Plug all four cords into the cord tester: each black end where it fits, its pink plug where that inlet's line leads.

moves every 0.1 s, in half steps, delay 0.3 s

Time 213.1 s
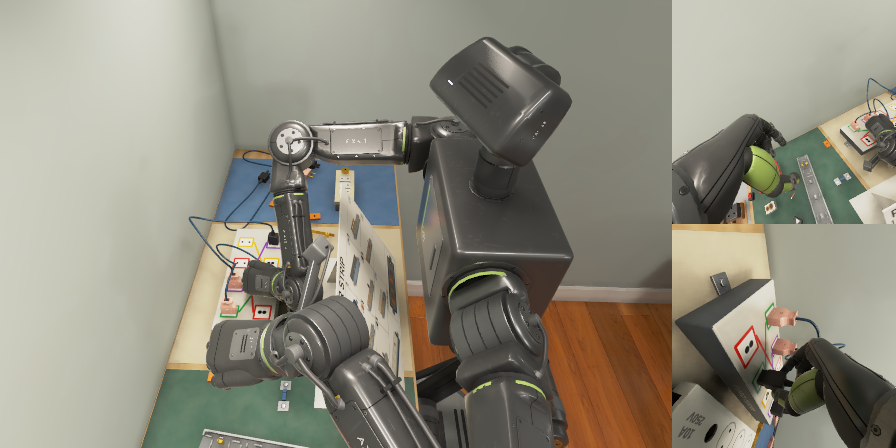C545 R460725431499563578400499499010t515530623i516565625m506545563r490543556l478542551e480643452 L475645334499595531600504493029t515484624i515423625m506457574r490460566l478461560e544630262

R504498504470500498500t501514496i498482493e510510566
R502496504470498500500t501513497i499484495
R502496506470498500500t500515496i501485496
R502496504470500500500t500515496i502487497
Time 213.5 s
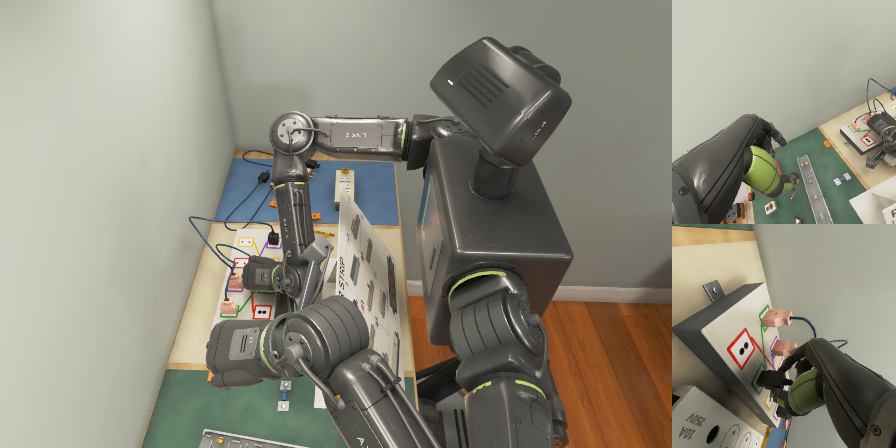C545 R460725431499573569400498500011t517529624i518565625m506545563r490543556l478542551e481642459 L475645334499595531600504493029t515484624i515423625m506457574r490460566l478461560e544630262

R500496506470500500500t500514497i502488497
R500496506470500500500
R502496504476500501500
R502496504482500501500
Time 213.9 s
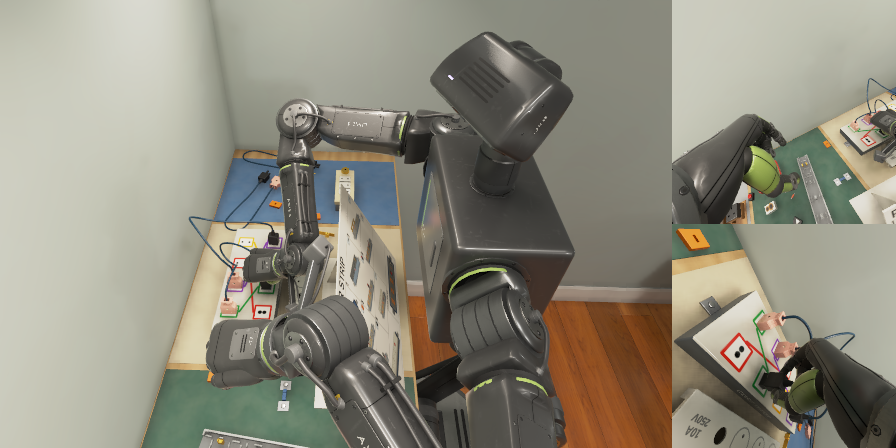C545 R460725431499586551400499500012t515528624i515565625m506545563r490543556l478542551e483642472 L475645334499595531600504493029t515484624i515423625m506457574r490460566l478461560e545629262

hold
hold
Rt502512497
hold
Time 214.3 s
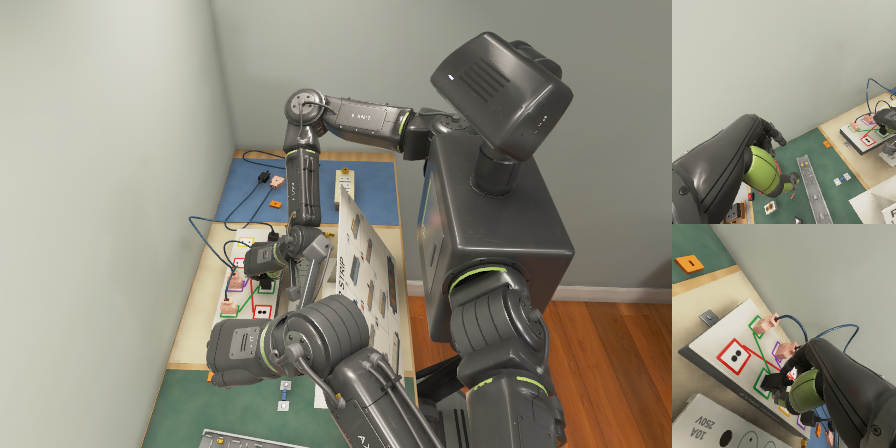C545 R460725431499593535400499500012t514528624i515565625m506545563r490543556l478542551e487642482 L475645334499595531600504493029t515484624i515423625m506457574r490460566l478461560e545629262

Rt503516495i503484495l500500501
R502500500500502500500t504527490i505473490m500500501r500499501l501499501
R500500500500506498500t506536484i507465483r500500501
R502506500500506498500t505536484i505464483l501500500
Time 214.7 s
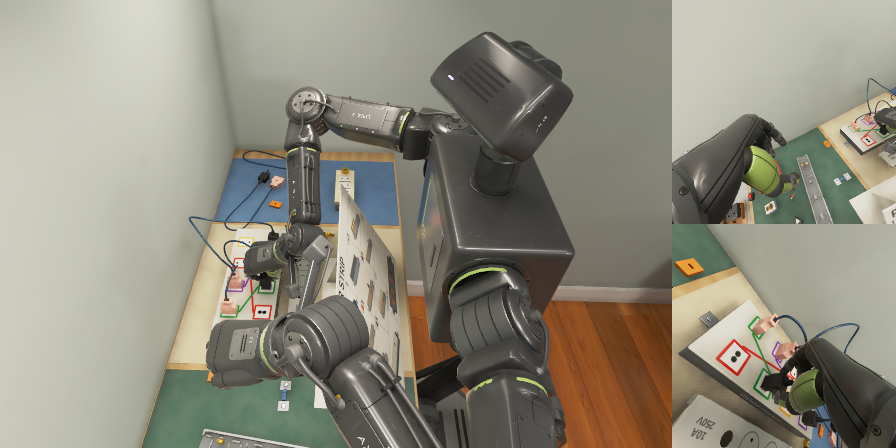C545 R460725431499594534400499500012t514528624i515565625m506545563r490543556l478542551e487642482 L475645334499595531600504493029t515484624i515423625m506457574r490460566l478461560e545629262

R502512500500504498500r500501500
R502516504m500500499r500500499
R504520508500502498500t507536484i506464483
R507524510500504498500
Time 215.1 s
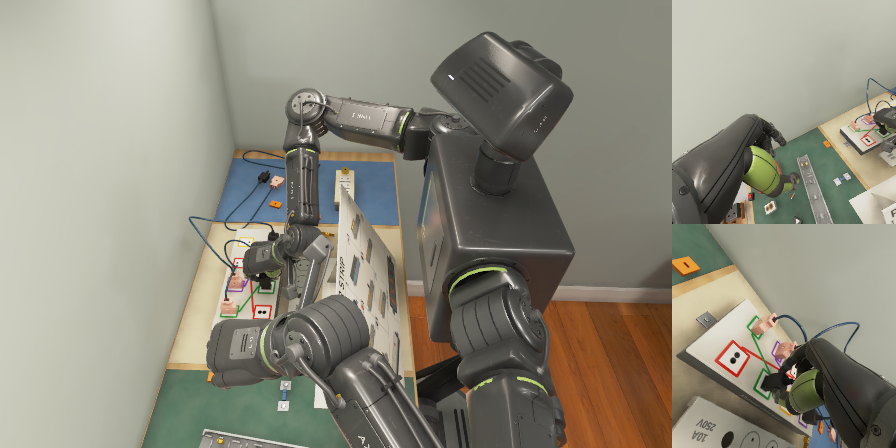C545 R460725431501594535400500503010t513530624i517565625m506545564r490543557l478541551e487642481 L475645334499595531600504493029t515484624i515423625m506457574r490460566l478461560e545629262

R506524508
R507528510502502496500
R507532510502502496500
hold
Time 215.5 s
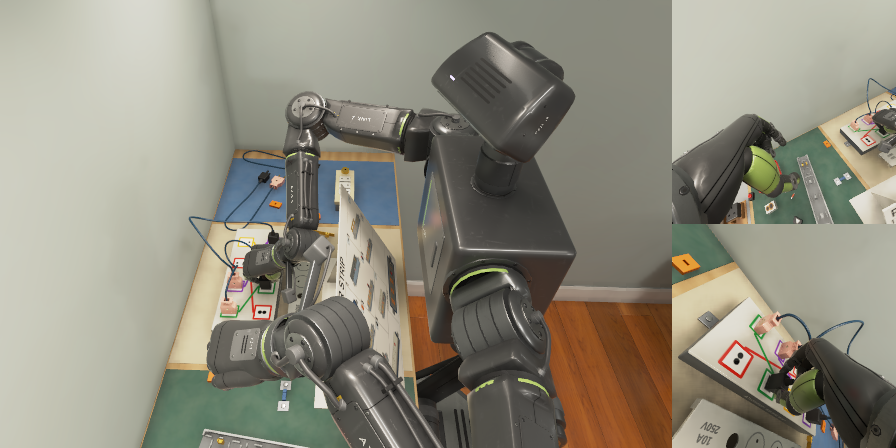C545 R460727431501594535400500505010t511530624i516565625m506545563r490543556l478542551e487644481 L475645334499595531600504493029t515484624i515423625m506457574r490460566l478461560e545629262

hold
R505522510
hold
Rl499500500 Lt500496500i500504500
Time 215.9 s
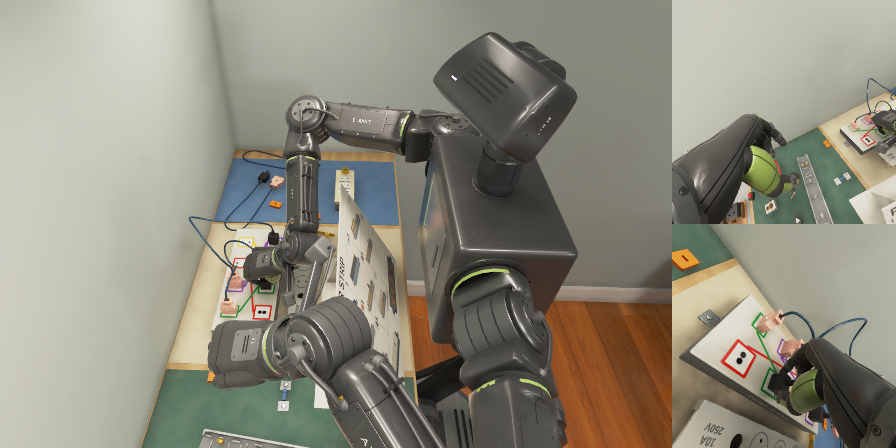C545 R460729431502594535400500506010t510530624i515565625m506545563r490543556l478542551e486645480 L475645334499595531600504493029t515484624i515423625m506457574r490460566l478461560e545629262

R504514508500502498500t507526490i504473489m500500502r500499502l500499501 Lt500491499i500508499r500500499l500500499
R502508506t505507498i501493497m500499507r500498506l500499503 Lt500496500i500503500r500501500l501500500
R502504504498500498500t504492501i499507500r500498509l501497506 Lt501488498i501511498m500500499r500500499l500500499
R502500502t503490501i491510500m500498508l501498507 Lt500501500i500500501m500500501r500500501l501500500
Rt504490501i496510500m500500506r500499506 Lt500503501i500498501
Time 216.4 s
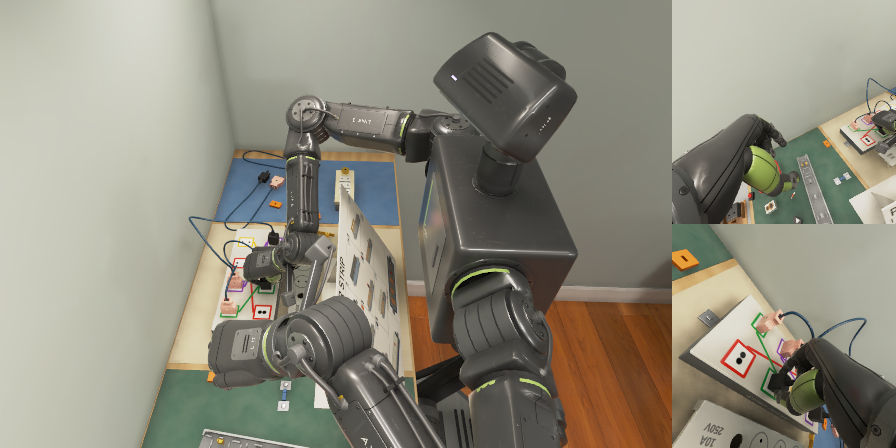C545 R460729431502594535400499507010t511530624i519565626m506545563r490543556l478542551e486645480 L475645334499595531600504493024t515481624i515426625m506457574r490460566l478461560e545629262

R504496502t501494500i496505500r500500504 Lt499506501i499494501l500500501
R504480498t500499500i498500500r500500505l500500501e498486494
R502460492l500500501e496474492
R499436486500504500500e493462490
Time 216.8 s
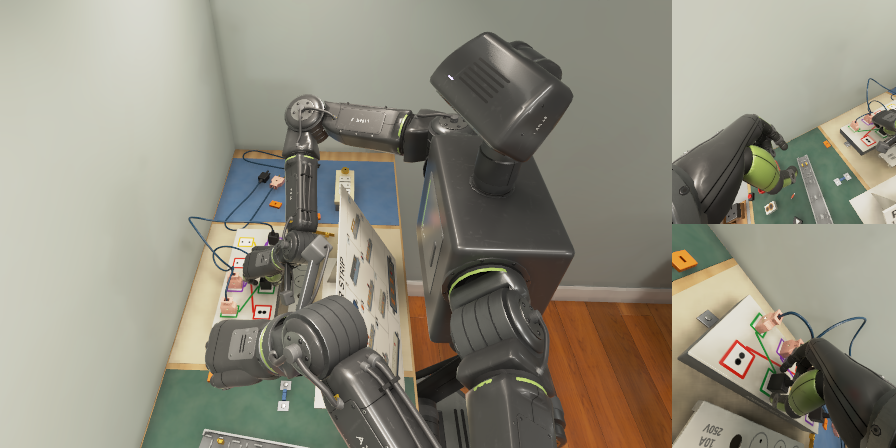C545 R460728431503594534400500507022t515521625i517573626m506543572r490540564l479539558e487645481 L475645334499595531600504493018t515476624i516430625m506457574r490460566l479461559e545629262

R501418484502508500500r500500499e496458492
R501392488502514500500e497442488
R504380500504522500500r500500498e502434496
R503380522506534498500e508416494
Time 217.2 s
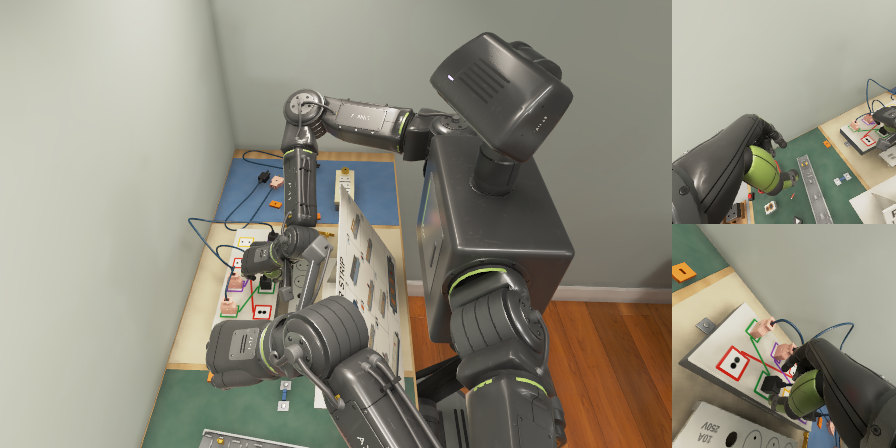C545 R460721429503594535400500508024t515520625i515574626m507544574r490540568l479539560e486640480 L475646334499595531600503493023t515479624i515427625m506457575r490460566l478461560e545630262

R505388544508546496500e517394491
R504402564508554496500e530384494
R505424578508558496500t500496500i500504500e536402502
R505442590508560494500e535434516
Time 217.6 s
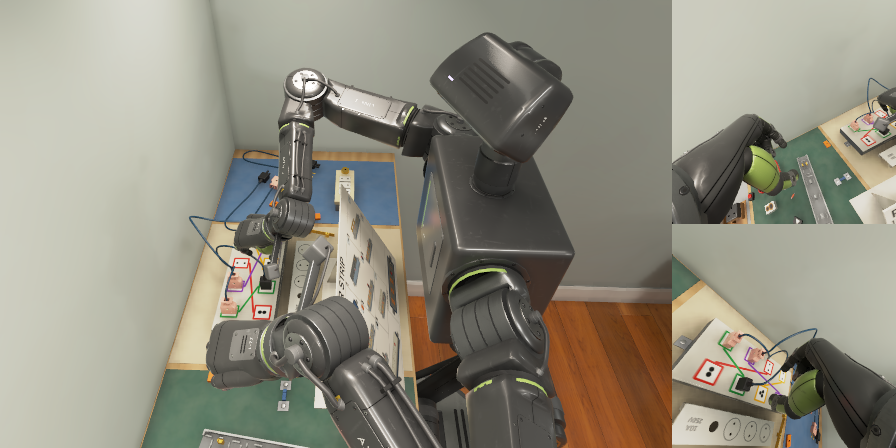C545 R460697429509593536403500524024t515520625i515573626m507544574r490540567l479539560e486626478 L475645334499595531600504493023t515479624i515427625m506457575r490460566l478461560e545629262

R504456596508560494500e531454522
R504470598506558494500e526476528
R504478594506554494500e520494531
R505488584504544494500e516506533
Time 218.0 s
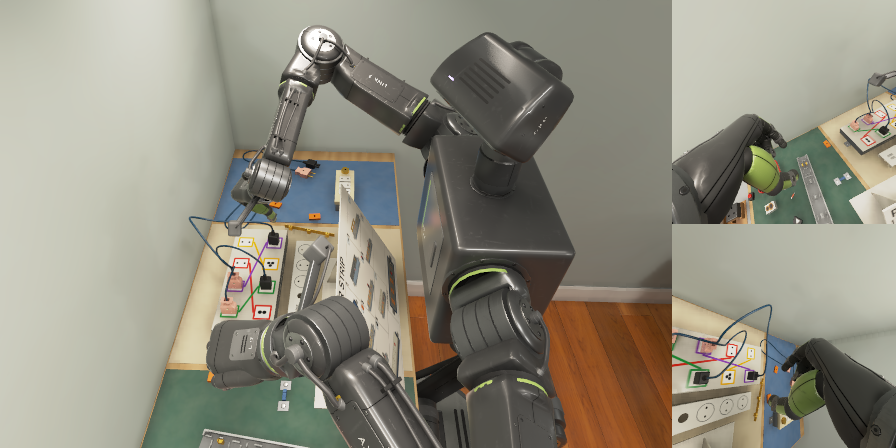C545 R462680444527590534421500561027t515517625i515576626m506544574r490540567l479539560e493606479 L475645334499595531600504493023t515479624i515427625m506457575r490460566l478461560e545629262

R506494568504536494500
R505496550504526496500
R504498534502516498500
R503498518502508498500
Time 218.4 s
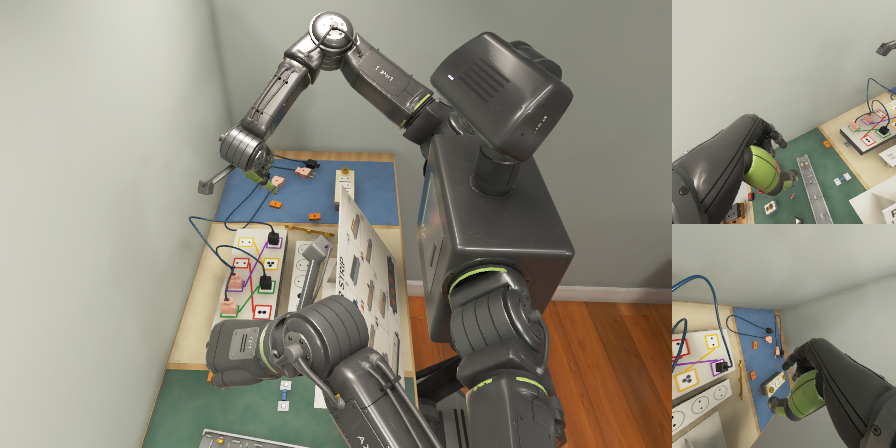C545 R463675463542588523451501587029t515516625i515577626m506544574r490540567l479539560e499603487 L475645334499595531600504493023t515479624i515427625m506457575r490460566l478461560e545629262

hold
R502500502500500500500
hold
hold
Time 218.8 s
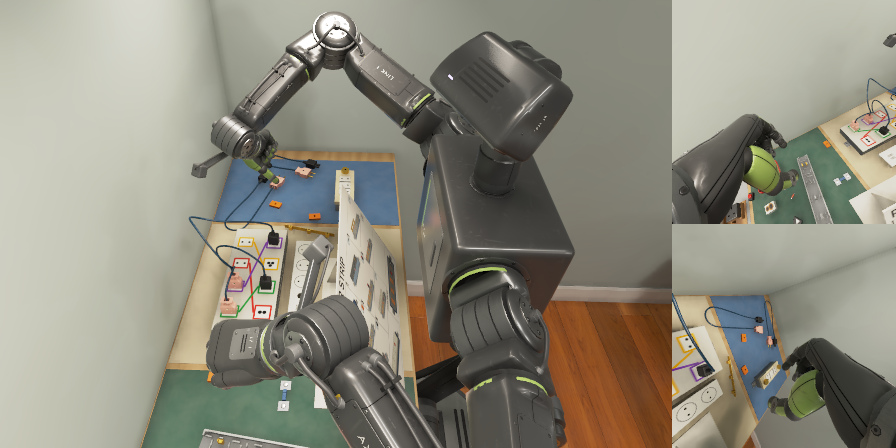C545 R463675470548586518463501593029t515516625i515577626m506544574r490540567l479539560e500605490 L475645334499595531600504493023t515479624i515427625m506457575r490460566l478461560e545629262

B500494498
B499484495
B499472492
B499461490
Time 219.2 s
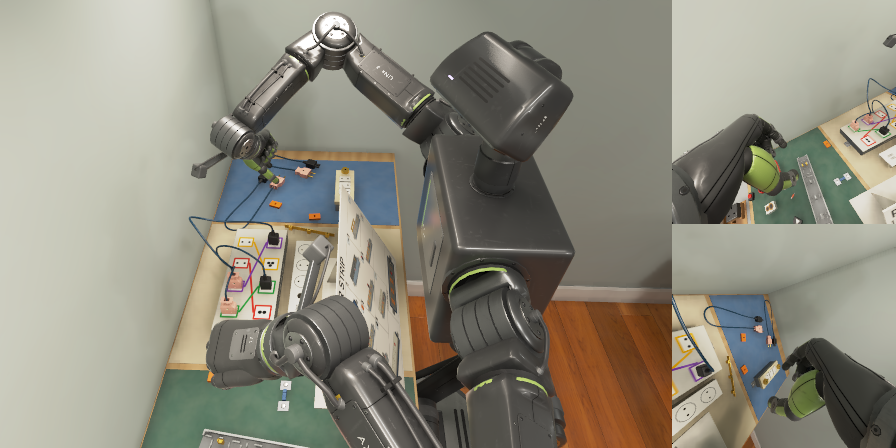C545 R463675470548586518464501593029t515516625i515577626m506544574r490540567l479539560e500605490 L475645334499595531600504493023t515479624i515427625m506457575r490460566l478461560e545629262

B498451487
B497445485
B497441483
B498439483
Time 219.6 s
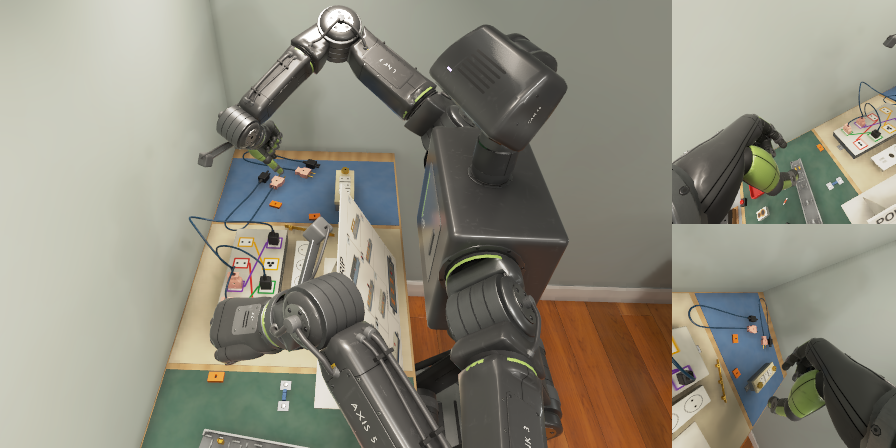C545 R466674482548586518465500594029t515516625i515577626m506544574r490540567l479539560e503605503 L474645346499595532600504491023t515479624i515427625m506457575r490460566l478461560e542629273

B497439483
B497442484
B498447485
B498453487
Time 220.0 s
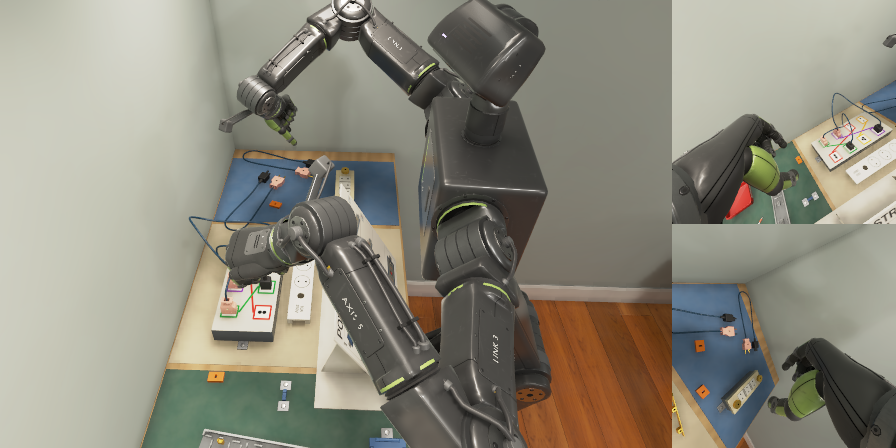C545 R472675513549586515470501595029t515516625i515577626m506544574r490540567l479539560e510605530 L474645377501595531599504486023t515479624i515427625m506457575r490460566l478461560e539629299

B498462489
B499473492
B500485496
hold
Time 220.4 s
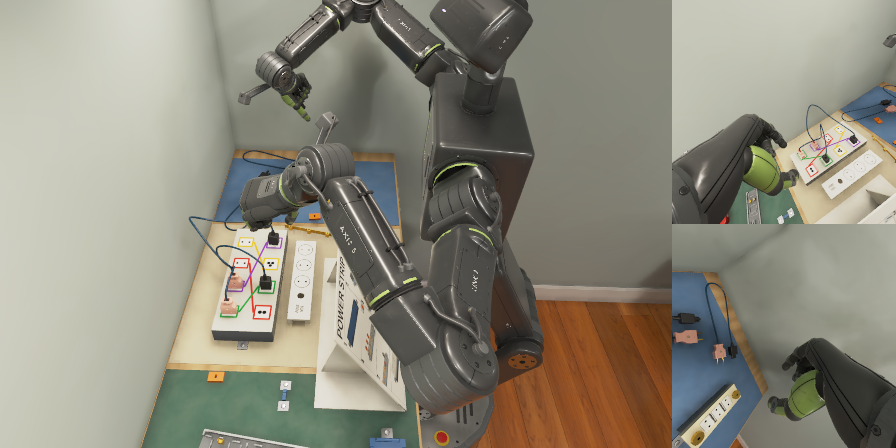C545 R479675541549586512474501597029t515516625i515577626m506544574r490540567l479539560e517605556 L475645405502595531598504481023t515479624i515427625m506457575r490460566l478461560e536629324

hold
hold
hold
hold
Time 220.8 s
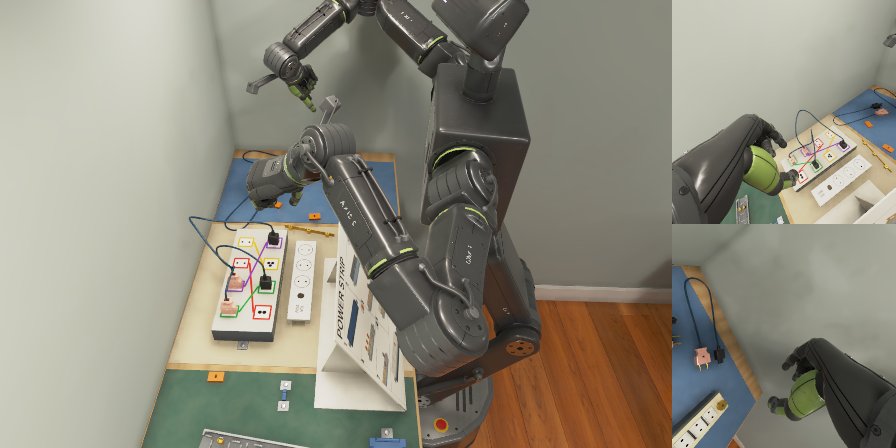C545 R482675550550586512476501597029t515516625i515577626m506544574r490540567l479539560e520605564 L476645414503595531598504480023t515479624i515427625m506457575r490460566l478461560e536630332

hold
hold
hold
hold
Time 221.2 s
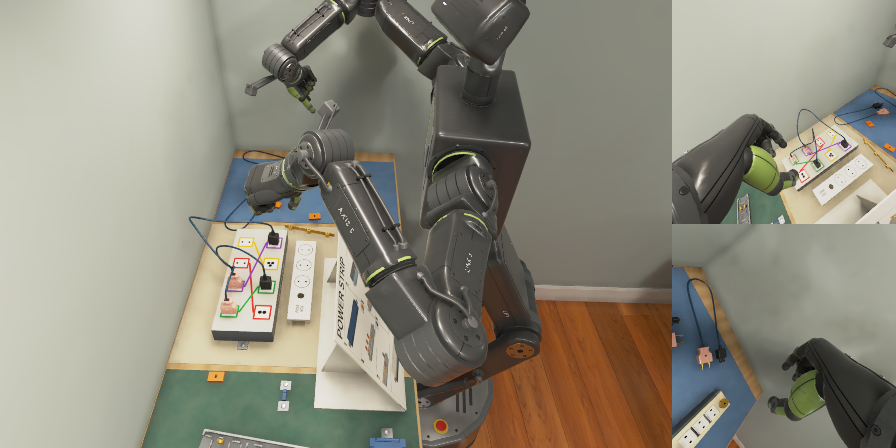C545 R482675549550586512476500597029t515516625i515577626m506544574r490540567l479539560e520605564 L476645412503595531598504480023t515479624i515427625m506457575r490460566l478461560e536629332

R502500500 L502500500
R502512502e500514500 L502512502e498512500
R504530502e500532500 L504528502e498530500
R504544502e498546500 L504544502e500544500
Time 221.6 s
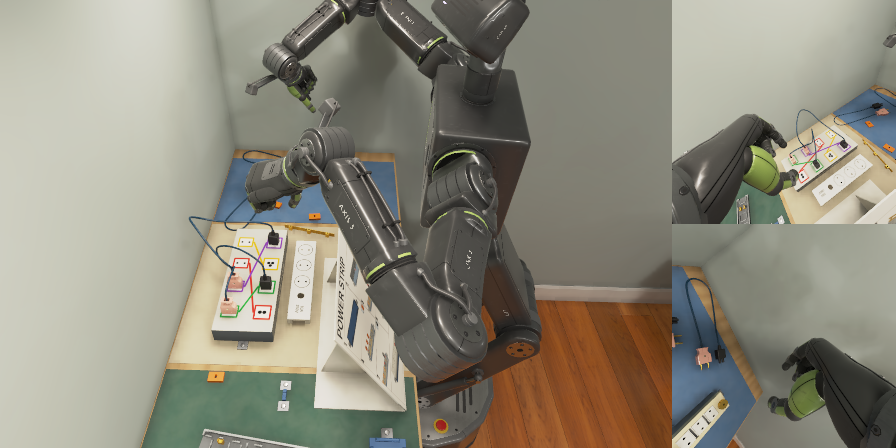C545 R482675549550586512476501597029t515516625i515577626m506544574r490540567l479539560e520605564 L476645413503595531598504480023t515479624i515427625m506457575r490460566l478461560e536629332

R502548502e496548500 L504548502e500546500
R502544502e498544498 L502544502e500542500
R502538502e500540498 L502536502e498540500
R502526502e502534498 L502524502e496534502
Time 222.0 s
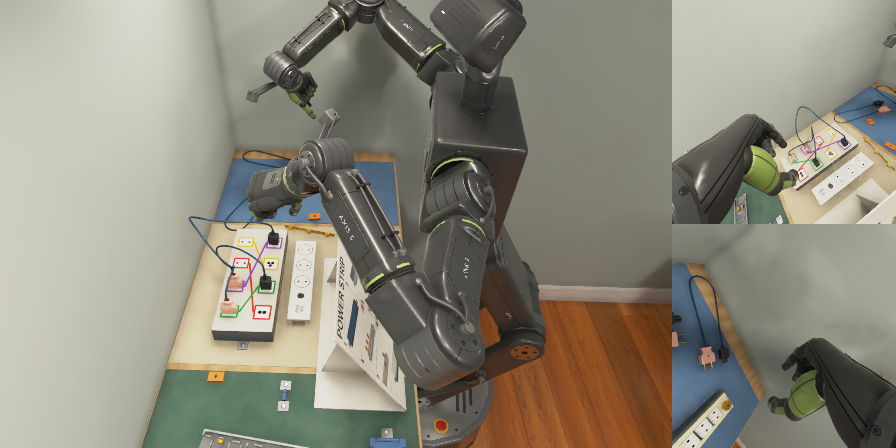C545 R482681549550586512476501597029t515516625i515577626m506544574r490540567l479539560e520611564 L476651413503595531598504480023t515479624i515427625m506457575r490460566l478461560e536635332

R502510502 L502510502
hold
R502498500
hold
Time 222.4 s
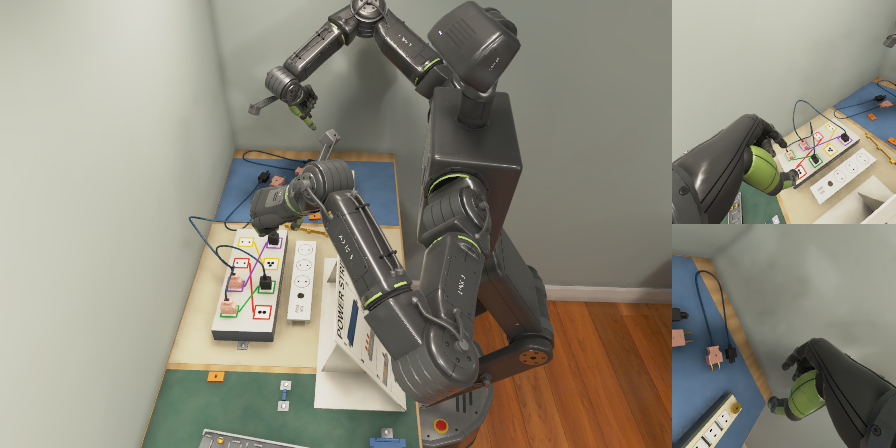C545 R482689549550586512476500597029t515516625i515577626m506544574r490540567l479539560e520619564 L476660413503595531598504480023t515479624i515427625m506457575r490460566l478461560e536644332

hold
R496508506500508500500
R491516513500518498500
R483528519500526496500
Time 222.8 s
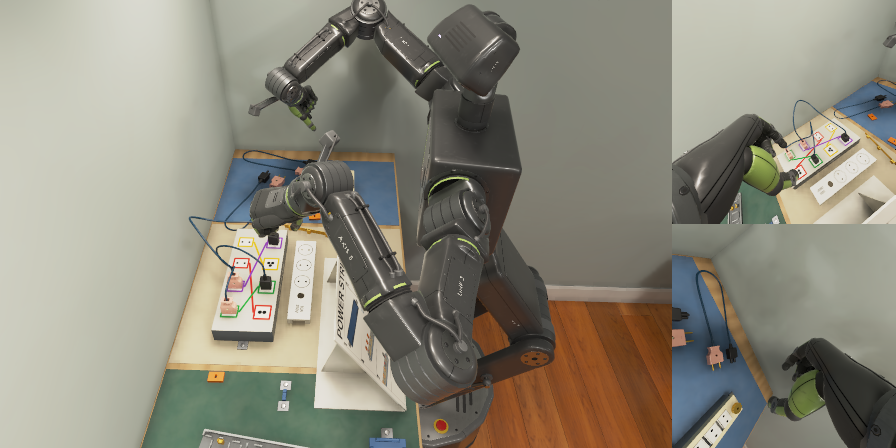C545 R482690549550586512476500597029t515516625i515577626m506544574r490540567l479539560e520620564 L476660413503595531598504480023t515479624i515427625m506457575r490460566l478461560e536644332

R477540523502532494500
R474558528500540494500
R470572532500544494500
R470584532500544494500
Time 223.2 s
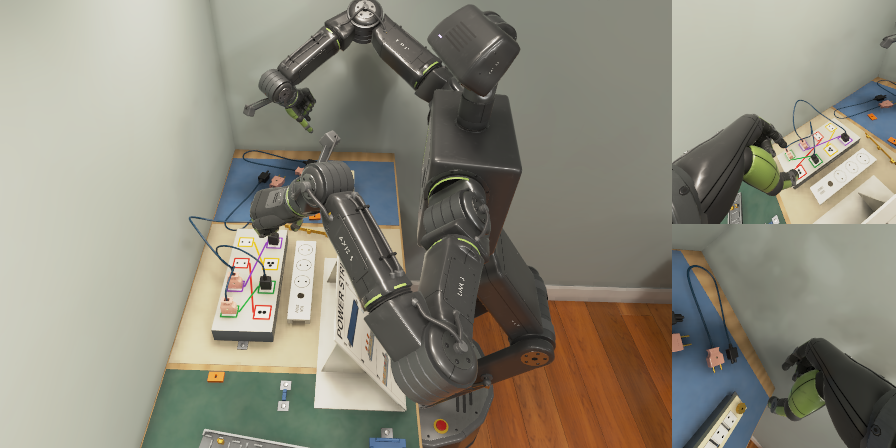C545 R479693551552585506487501599029t515516625i515577626m506544574r490540567l479539560e517623563 L476660413503595531598504480023t515479624i515427625m506457575r490460566l478461560e536644332

R474592530500540494500
R479596523500534496500
R485592517500524498500e474582464
R491578511500514500500e482566465
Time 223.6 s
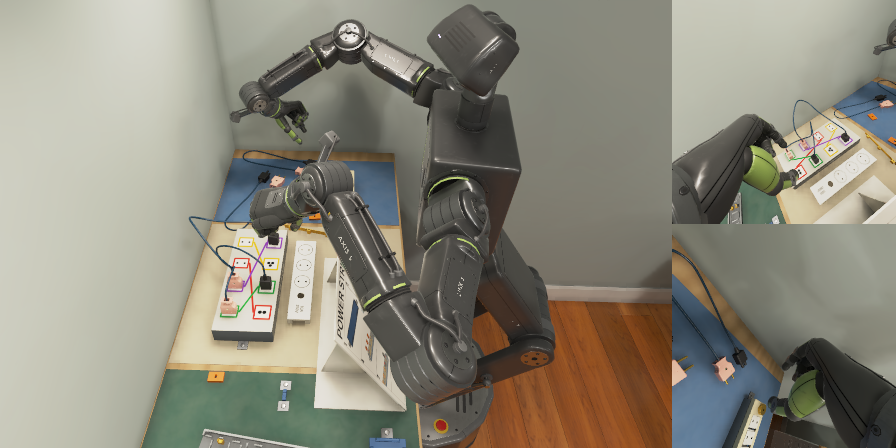C545 R473708556556582490518500598029t515516625i515577626m506544574r490540567l479539560e509637558 L476660413503595531598504480023t515479624i515427625m506457575r490460566l478461560e536644332

R496562508500508502500e486550473
R500546504e495538484
R502530502e497526490
R500512502
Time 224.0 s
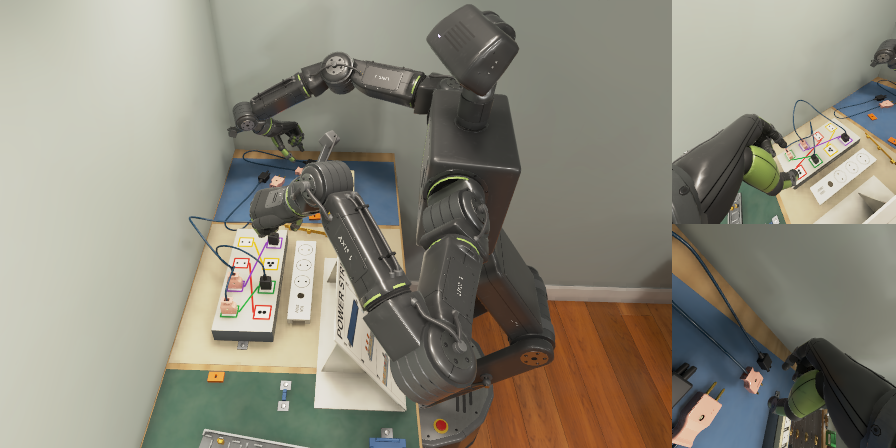C545 R469727559555580479536500593029t515516625i515577626m506544574r490540567l479539560e503654551 L476660413503595531598504480023t515479624i515427625m506457575r490460566l478461560e536644332

R502504502
hold
hold
hold
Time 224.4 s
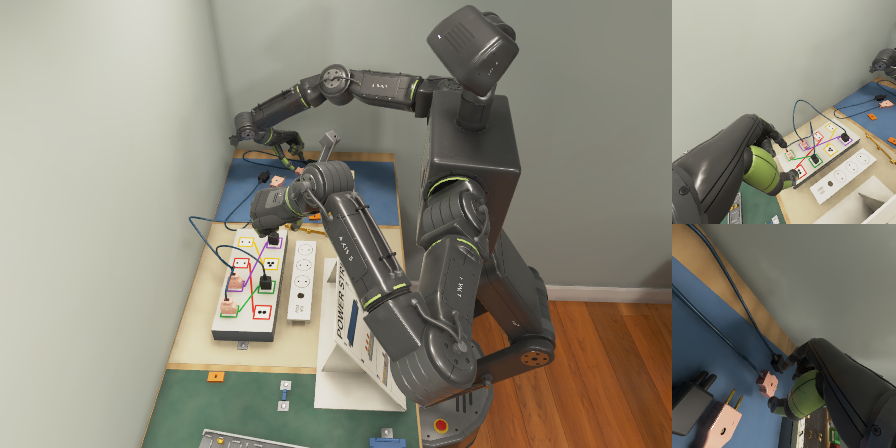C545 R469735560555581478538500593029t515516625i515577626m506544574r490540567l479539560e502660549 L476660413503595531598504480023t515479624i515427625m506457575r490460566l478461560e536644332

R500502502
R500508502
R500510502
R502510502
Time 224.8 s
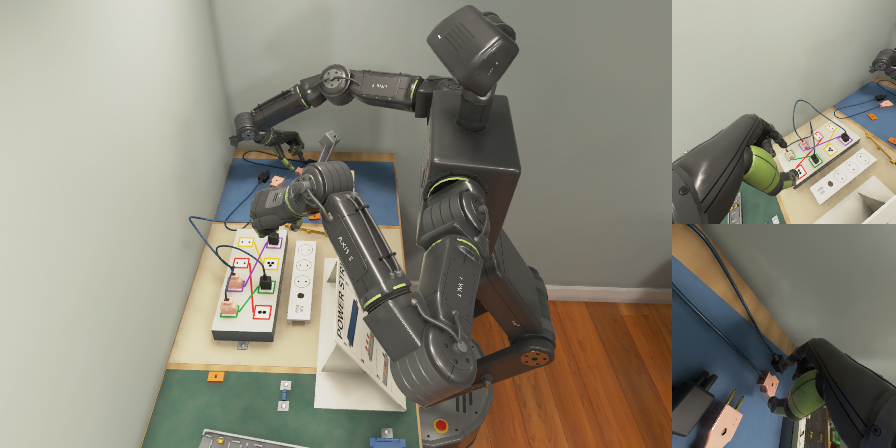C545 R469735560554581478538500593029t515516625i515577626m506544574r490540567l479539560e502660549 L476660413503595531598504480023t515479624i515427625m506457575r490460566l478461560e536644332

R502510502
R502510502
R502510502
R504510502
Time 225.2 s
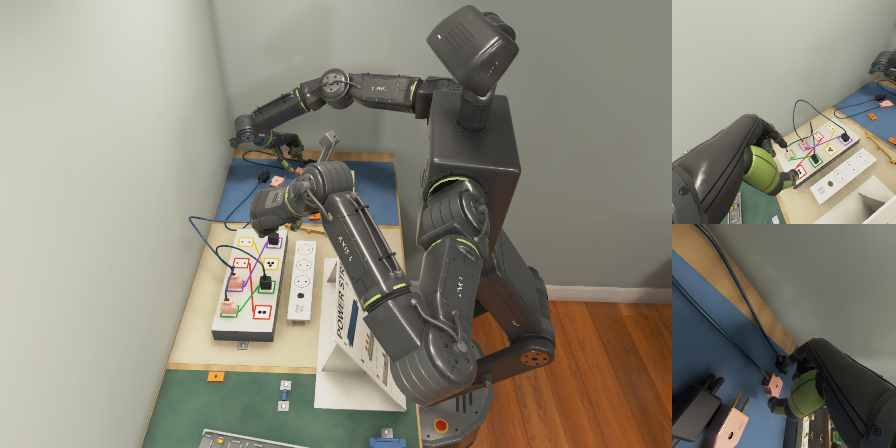C545 R469737560554581478538500593029t515516625i515577626m506544574r490540567l479539560e502662547 L476660413503595531598504480023t515479624i515427625m506457575r490460566l478461560e536644332

R504510500
R502510500
R502510502
R502510502
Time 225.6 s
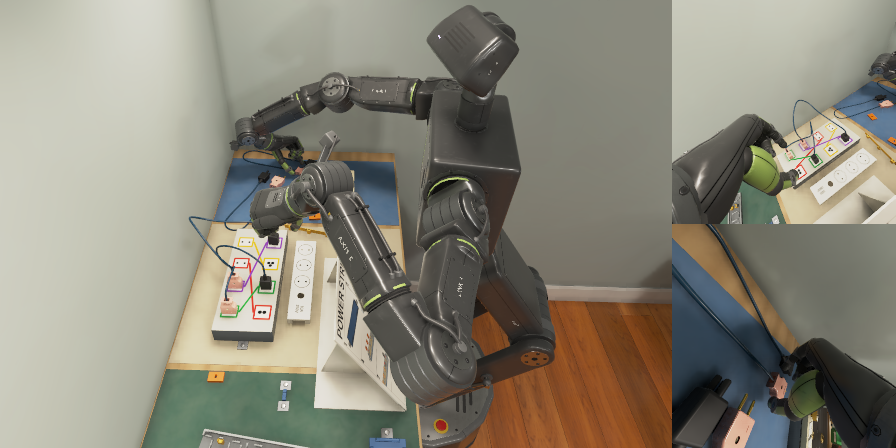C545 R469740560554581478538500593029t515516625i515577626m506544574r490540567l479539560e501664546 L476660413503595531598504480023t515479624i515427625m506457575r490460566l478461560e536644332

R502510500
R502510500
R502510502
R504498502i501500500
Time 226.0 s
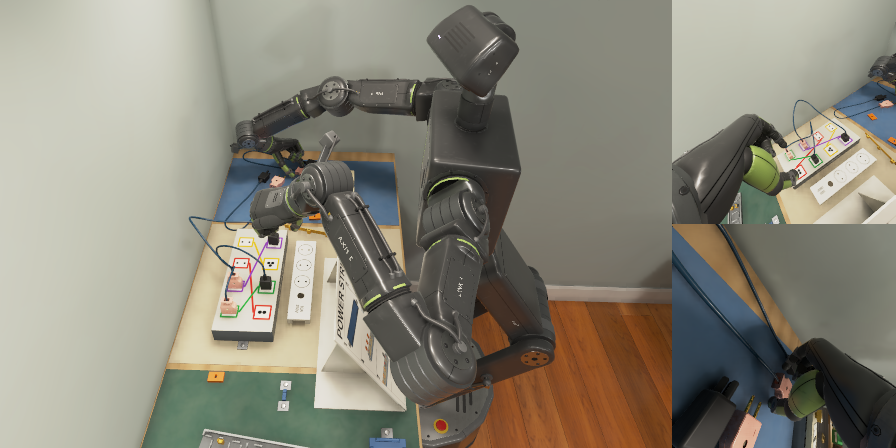C545 R469742560554581478538500593029t515516625i515577626m506544574r490540567l479539560e501667545 L476660413503595531598504480023t515479624i515427625m506457575r490460566l478461560e536644332

hold
R502498502
hold
hold
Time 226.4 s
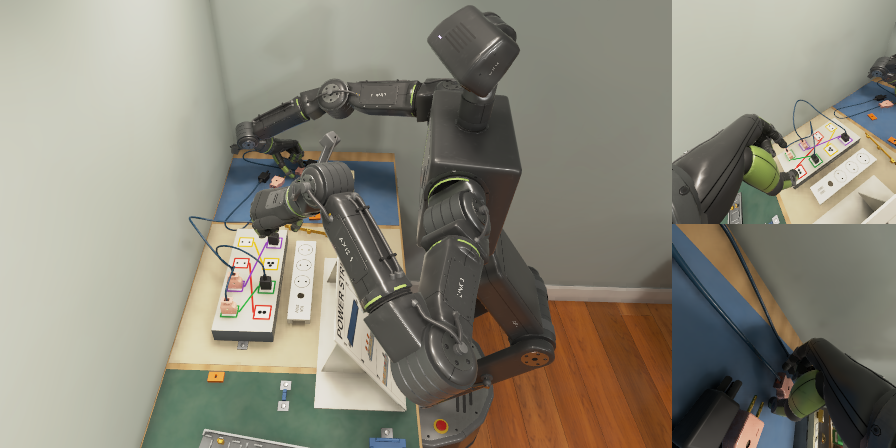C545 R469743560554581478538500593030t515516625i515577626m506544574r490540567l479539560e501668544 L476660413503595531598504480023t515479624i515427625m506457575r490460566l478461560e536644332

hold
R514498497
R526498492
R529498490
R528498492
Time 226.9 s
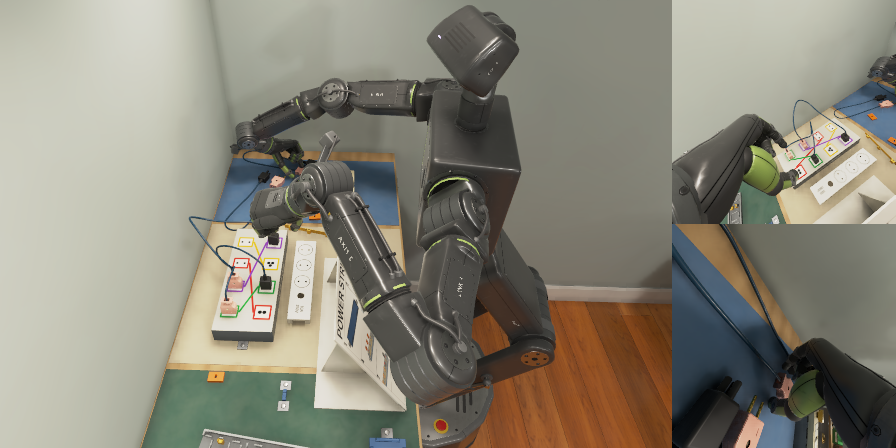C545 R469743560554581478538500593030t515516625i515578625m506544574r490540567l479539560e501668545 L476660413503595531598504480023t515479624i515427625m506457575r490460566l478461560e536644332

R518500495
Rt500506500i500495500
hold
Ri500495500
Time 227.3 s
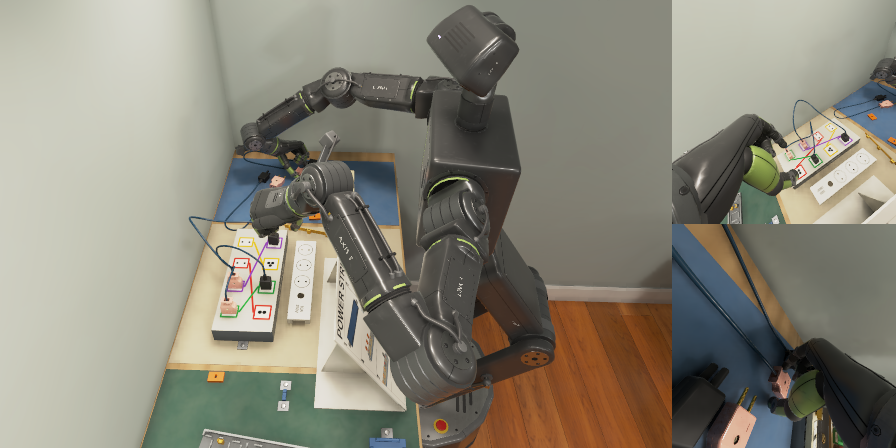C545 R474743558554581478537500593030t515516625i515577625m506544574r490540567l479539560e504663551 L476660413503595531598504480023t515479624i515427625m506457575r490460566l478461560e536644332

Rt500505500i500494500
Rt500505500i500494500
Ri500494500
Rt500505500i500493500
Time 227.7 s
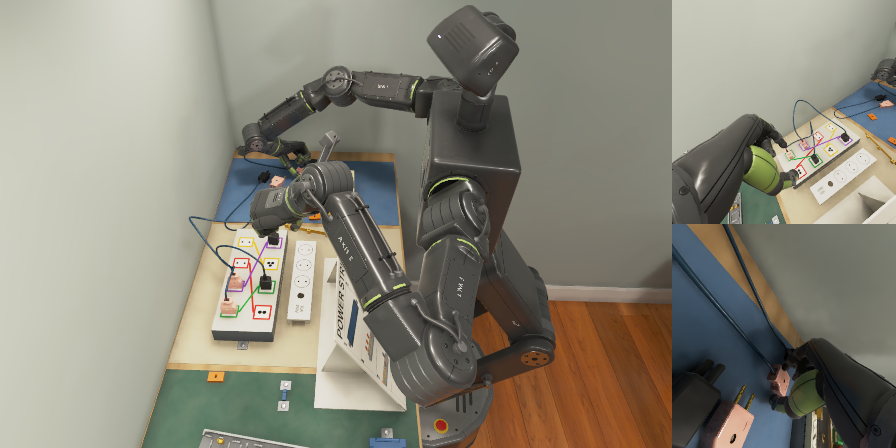C545 R474743558554581478538500593023t515521625i515574626m507544574r490540567l479539560e504663552 L476660413503595531598504480023t515479624i515427625m506457575r490460566l478461560e536644332

Rt501507498i501491498r500500499
Rt503523493i504476492m500500498r500500497l500501498
Rt504536485i506464484m500500497l501500497
R502498502t503529490i505472490m500500497r500500497l501501497
Rt503527490i504473490m500500497r500500497l501501497
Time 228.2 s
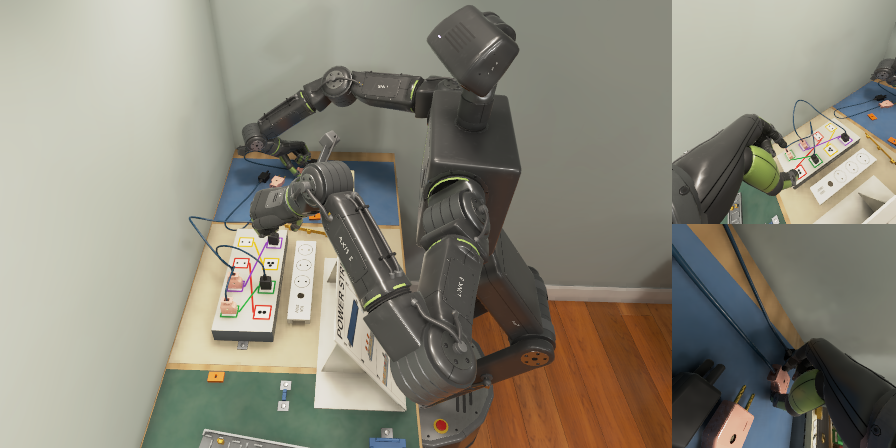C545 R474743558554581478538500593017t514524625i514570626m507544574r490540566l479539560e504663552 L476660413503595531598504480023t515479624i515427625m506457575r490460566l478461560e536644332

Rt503530489i503469488m500500497r500500497
Rt504534486i504466485m500500497r500500497l500500498
Rt504531489i503469488m500500497r500500497l500500498
Rt506534486i503466485m500500497l500500498
